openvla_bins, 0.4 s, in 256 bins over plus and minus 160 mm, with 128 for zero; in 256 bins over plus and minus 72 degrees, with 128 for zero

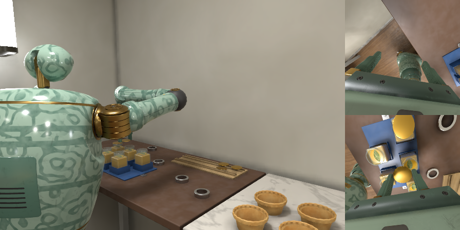R -230 114 1280, 2 99 14, 68 -12 72, 49. L -640 102 1326, 2 99 14, 100 -1 -7, 110. Base. Camera 435, -2 -99 -14

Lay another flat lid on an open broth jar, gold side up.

69 140 122 128 128 128 112 128 128 128 128 128 128 255 128 128 128
